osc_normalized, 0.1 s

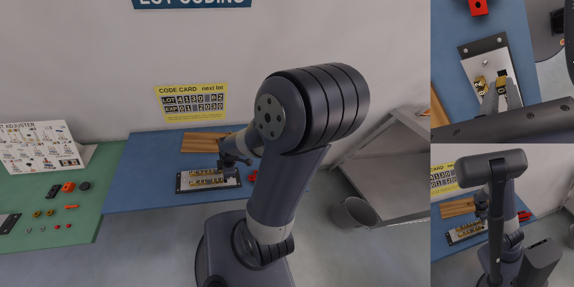R 330 58 92, 0 0 -100, -100 0 0, 15. Base. Head -6 50. Camera 17 145 713, 63 -7 -77, -11 -99 0

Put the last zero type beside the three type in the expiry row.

[-0.002, 0.002, -0.033, -0.007, 0.001, -0.007, 1.00, 0.000, 0.000, 0.000, 0.000, 0.000]
